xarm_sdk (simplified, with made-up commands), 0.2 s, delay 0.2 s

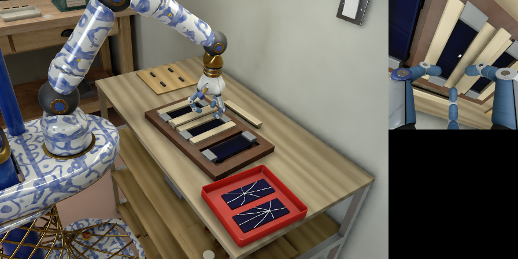R 503 -143 917, 0 2 -100, -1 100 2, 50, tips 0 -33 134, 29 16 134, -28 16 133. Base. Camera -147 -930 1592, 48 64 -59, 81 -58 3
arm.set_servo_cartesian([502.9, -143.2, 917.2, 178.6, 0.0, -179.6])
arm.set_gripper_position(298)
arm.move_thumb(0.0, -32.9, 133.9)
arm.move_index(28.7, 16.1, 134.0)
arm.move_middle(-28.3, 16.5, 133.5)
base.move(0.0, 0.0, 0.0)

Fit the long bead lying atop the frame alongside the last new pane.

arm.set_servo_cartesian([479.0, -89.6, 907.6, 179.2, -0.4, -179.6])
arm.set_gripper_position(296)
arm.move_thumb(0.0, -33.1, 133.9)
arm.move_index(28.7, 16.2, 133.9)
arm.move_middle(-28.5, 16.0, 133.6)
